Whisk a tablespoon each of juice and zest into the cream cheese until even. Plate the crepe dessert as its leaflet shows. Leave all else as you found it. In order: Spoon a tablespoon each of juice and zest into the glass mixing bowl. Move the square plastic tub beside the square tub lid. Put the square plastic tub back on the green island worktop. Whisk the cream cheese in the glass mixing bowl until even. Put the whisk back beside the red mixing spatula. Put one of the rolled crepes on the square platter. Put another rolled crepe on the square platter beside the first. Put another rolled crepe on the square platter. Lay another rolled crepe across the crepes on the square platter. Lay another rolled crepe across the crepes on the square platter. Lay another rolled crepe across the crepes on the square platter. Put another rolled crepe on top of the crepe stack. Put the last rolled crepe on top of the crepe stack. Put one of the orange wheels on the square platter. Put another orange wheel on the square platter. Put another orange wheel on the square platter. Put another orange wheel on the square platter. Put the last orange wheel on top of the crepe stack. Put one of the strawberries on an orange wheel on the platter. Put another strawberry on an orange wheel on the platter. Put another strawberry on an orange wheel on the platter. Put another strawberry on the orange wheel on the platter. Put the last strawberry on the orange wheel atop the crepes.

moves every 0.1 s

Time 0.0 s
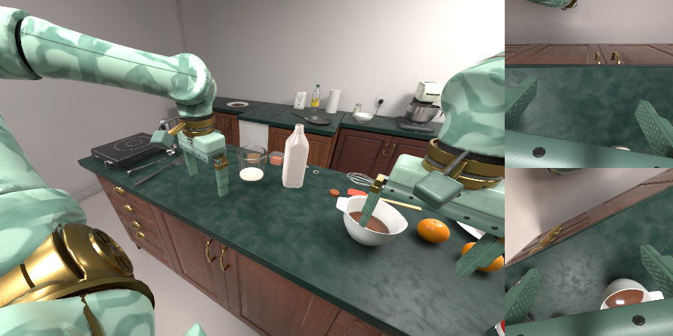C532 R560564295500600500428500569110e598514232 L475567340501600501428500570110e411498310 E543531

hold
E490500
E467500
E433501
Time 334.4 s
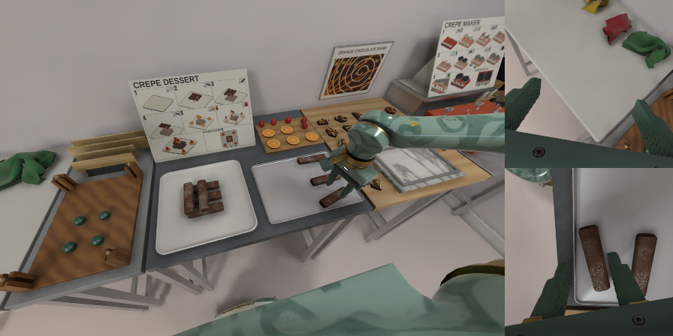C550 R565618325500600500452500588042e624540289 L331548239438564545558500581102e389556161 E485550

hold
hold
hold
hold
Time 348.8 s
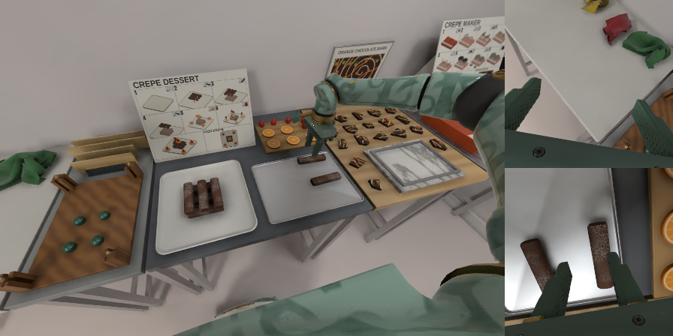C550 R555618368500600500473500596041e598540314 L331548239438564545558500581102e389556161 E485550

R505508504500502500500
R510517509500504500500
R514526512500505500500
R514529512501504500500
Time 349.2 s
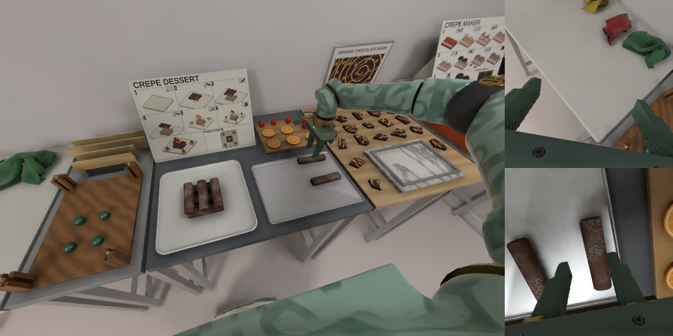C550 R557622370500600500477500597041e596544314 L331548239438564545558500581102e389556161 E485550

R510528508501503500500
R504524503
R501519500
R501515500
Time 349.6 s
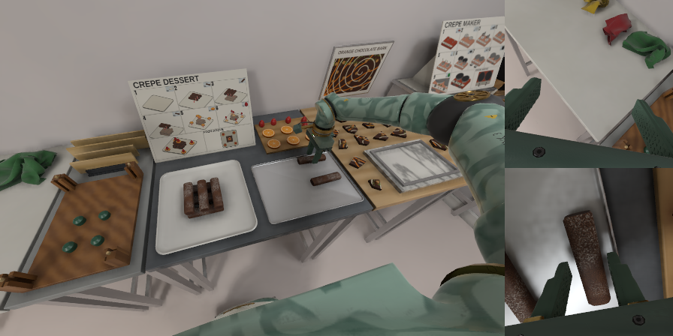C550 R561634373500600500480500598041e594550315 L331548239438564545558500581102e389556161 E485550

R500508500
hold
hold
R500499500500500500497
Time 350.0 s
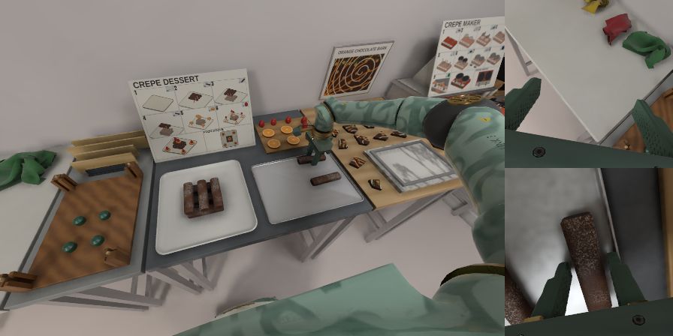C550 R561637373500600500480500598041e593551315 L331548239438564545558500581102e389556161 E485550

hold
R500499500500500500497
hold
R501500499500500500497
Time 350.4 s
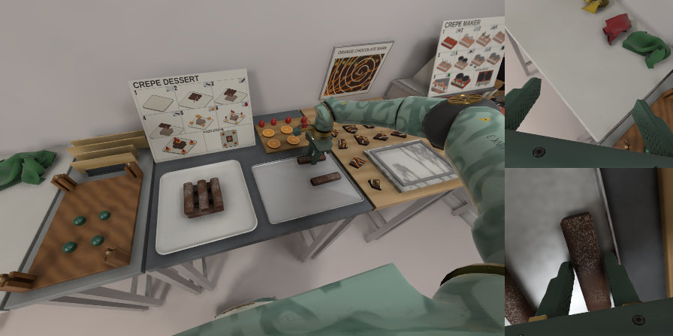C550 R561637373500600500480500598035e593551315 L331548239438564545558500581102e389556161 E485550

R501500500
R500500500500500500497
hold
R500499499500500500497
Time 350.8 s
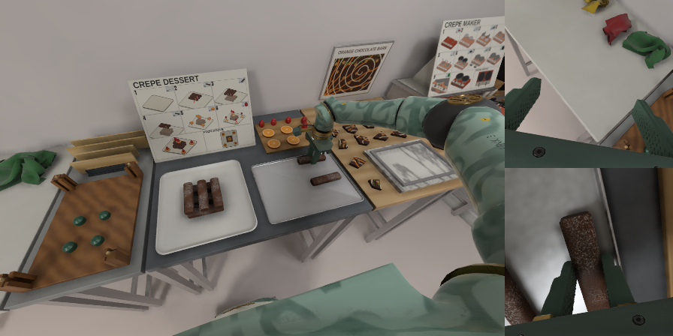C550 R561637373500600500480500598029e593551315 L331548239438564545558500581102e389556161 E485550

hold
R501498500
R500490500
R500481500
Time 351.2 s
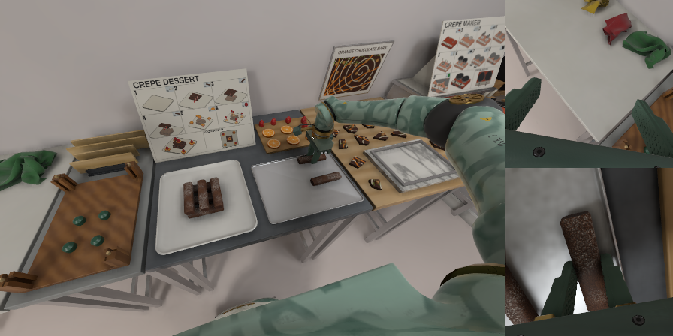C550 R561635373500600500480500598028e594550315 L331548239438564545558500581102e389556160 E485550

R500476500500500500496
R500477499500500500509
R500485499
hold
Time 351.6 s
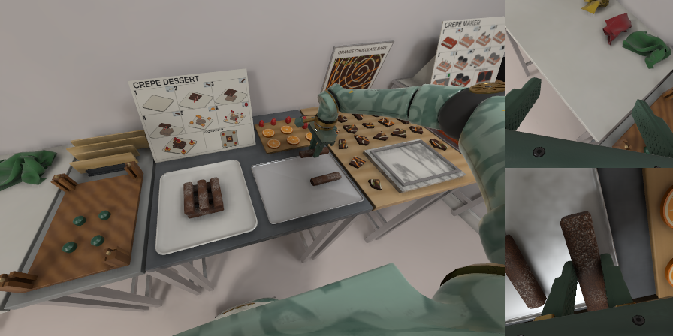C550 R561627373500600501480499598028e596546314 L331548239438564545558500581102e389556161 E485550

hold
hold
hold
hold
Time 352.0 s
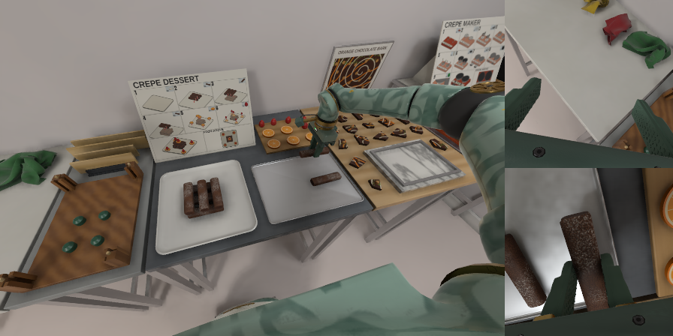C550 R561627373500600500480500598028e596546314 L331548239438564545558500581102e389556161 E485550

hold
hold
hold
hold
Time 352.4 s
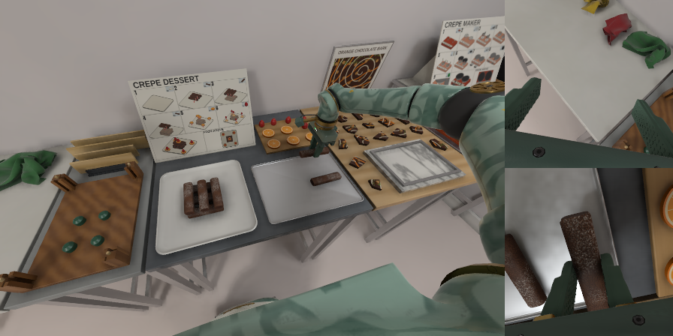C550 R561627373500600500480500598028e596546314 L331548239438564545558500581102e389556161 E485550

hold
hold
hold
hold
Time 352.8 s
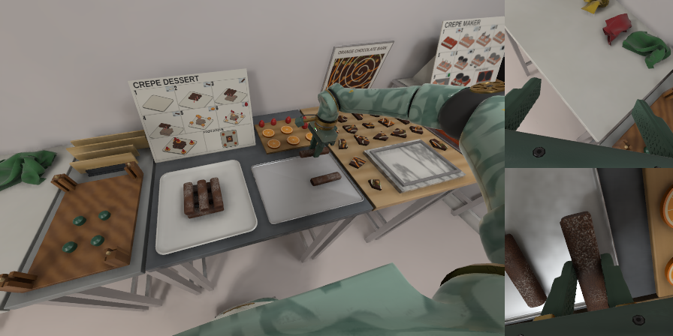C550 R561627373500600500480500598028e596546314 L331548239438564545558500581102e389556161 E485550

hold
R488498496
R475496490
R459494484500499500500
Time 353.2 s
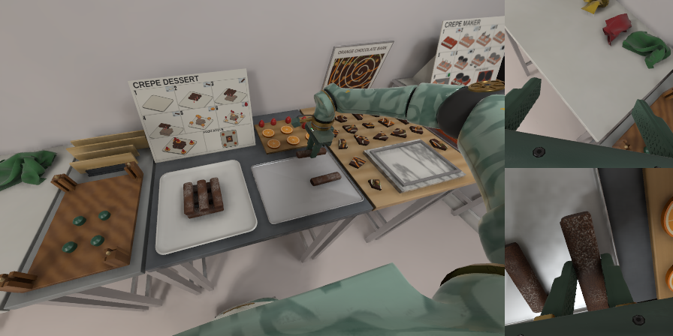C550 R556626371500600500480500598028e595545315 L331548239438564545558500581102e388556160 E485550

R448493479
R442493477
R441493476499499500500
R441493477
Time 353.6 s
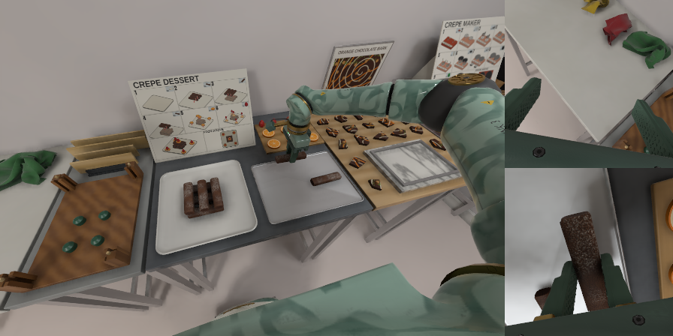C550 R533623363500600500479500598028e586544319 L331548239438564545558500581102e389556161 E485550

R441493477
R441492477500499501500
R441492476
R441492476500499500500
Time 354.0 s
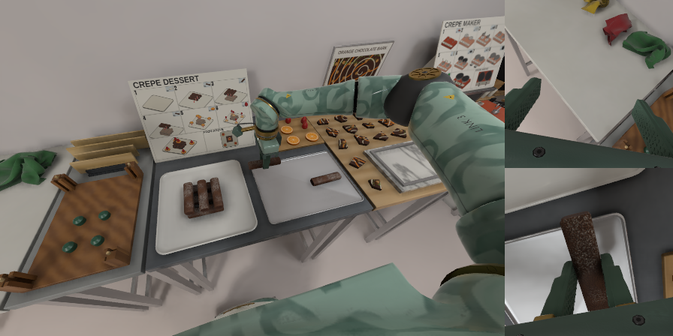C550 R508620353500600500478500598028e571543323 L331548239438564544558500581102e389556161 E485550

R442493477500499500500
R441492477
R440492477500499501500
R442492477
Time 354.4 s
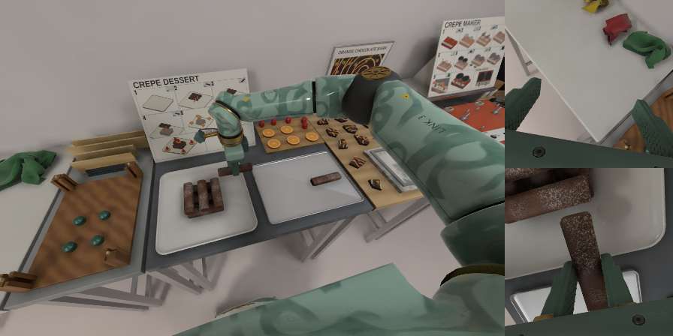C550 R484617344500600499477501597028e551543323 L331548239438564544558500581102e389556161 E485550

R442494477501499500500
R448498479501498500500
R457505483
R474514490
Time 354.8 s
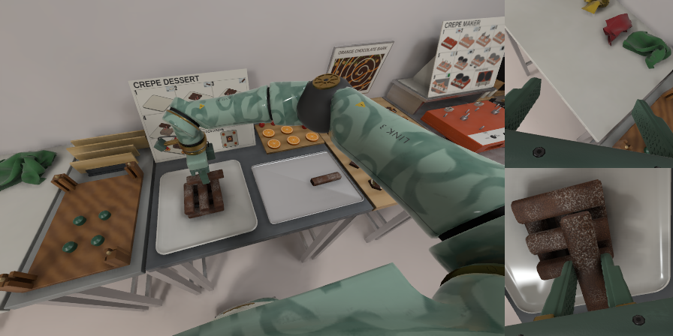C550 R464616336501600500475500597028e531545319 L331548239438564544558500581102e389556161 E485550

R489521495
R498520500
R501515500
R501507500
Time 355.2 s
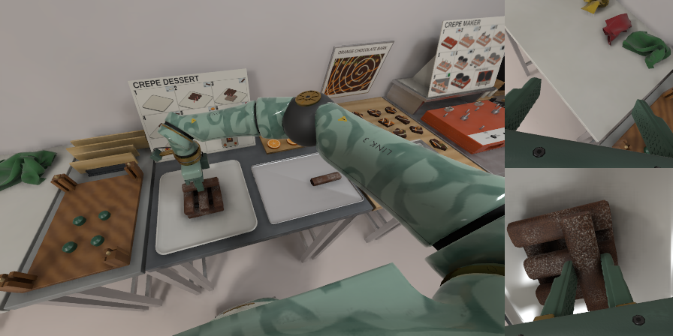C550 R459625334500600500475500597028e527550316 L331548239438564545558500581102e389556160 E485550

R501502500500500500510
R501500500500500500504
hold
hold
